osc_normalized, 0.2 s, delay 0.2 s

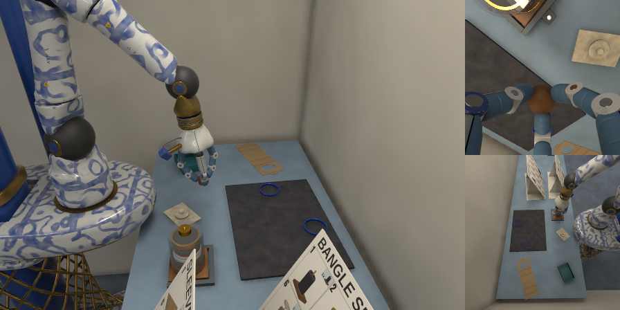R 372 -31 196, 11 0 -99, -22 98 -3, 22, tips 0 -20 146, 16 9 146, -17 10 146. Base. Camera 395 -754 673, 7 86 -50, 100 -9 -2

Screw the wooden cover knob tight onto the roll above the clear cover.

[-0.099, -0.257, -0.035, 0.006, 0.037, 0.075, 0.89, 0.000, 0.000, 0.000, 0.000, 0.000, 0.000, 0.000, 0.000, 0.000, 0.000, 0.000, 0.000]
